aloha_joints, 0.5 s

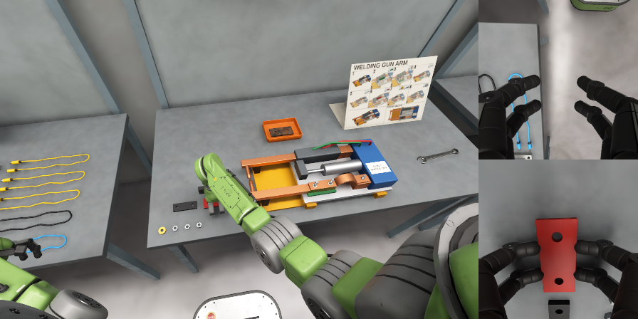R joints -28 12 27 46 148 103 -5, 500 22 -15, 0 0 -100, -100 -2 0, 36, tips 18 -27 130, 18 26 129, -18 26 129, -18 -26 129. L joints 56 -16 67 62 61 -149 5, 304 533 165, 0 0 -100, -100 -1 0, 45, tips 19 31 146, 18 -31 146, -18 -31 147, -18 31 146. Torso joints 816. Base. Head -9 54. Camera 105 -9 820, 57 -9 -81, -15 -99 0
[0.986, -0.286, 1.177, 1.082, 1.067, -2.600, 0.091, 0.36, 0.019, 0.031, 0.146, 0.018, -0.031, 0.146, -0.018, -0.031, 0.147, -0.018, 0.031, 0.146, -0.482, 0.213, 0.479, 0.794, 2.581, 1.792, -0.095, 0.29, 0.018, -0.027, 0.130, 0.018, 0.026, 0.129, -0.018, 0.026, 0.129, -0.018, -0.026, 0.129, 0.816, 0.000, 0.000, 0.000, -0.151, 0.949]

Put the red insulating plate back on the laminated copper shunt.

[0.986, -0.287, 1.178, 1.083, 1.067, -2.600, 0.091, 0.36, 0.019, 0.031, 0.146, 0.018, -0.032, 0.146, -0.018, -0.031, 0.147, -0.018, 0.031, 0.146, -0.473, 0.161, 0.556, 0.840, 2.536, 1.888, -0.150, 0.17, 0.018, -0.015, 0.124, 0.018, 0.007, 0.122, -0.018, 0.008, 0.122, -0.018, -0.007, 0.120, 0.816, 0.000, 0.000, 0.000, -0.151, 0.949]
